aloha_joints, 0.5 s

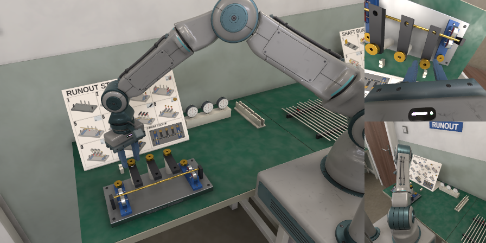R joints -43 53 21 77 -21 53 46, 412 509 121, 0 0 -100, -39 92 0, 34. Torso joints 557. Base. Camera -246 560 668, 79 -28 -55, -37 -93 -6
[-0.750, 0.932, 0.364, 1.345, -0.364, 0.929, 0.796, 0.31, 0.557, 0.000, 0.000, 0.000]

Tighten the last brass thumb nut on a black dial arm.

[-0.609, 0.994, 0.616, 1.347, -0.616, 0.992, -0.255, 0.31, 0.557, 0.000, 0.000, 0.001]
